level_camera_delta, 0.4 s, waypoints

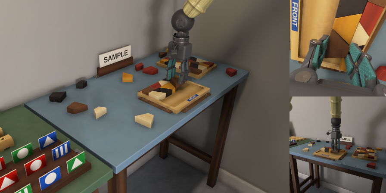R 152 473 1036, 0 100 0, -76 0 65, 49. Camera 530, 2 48 88, 100 -4 0

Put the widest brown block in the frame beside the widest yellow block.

R500509501500500500493
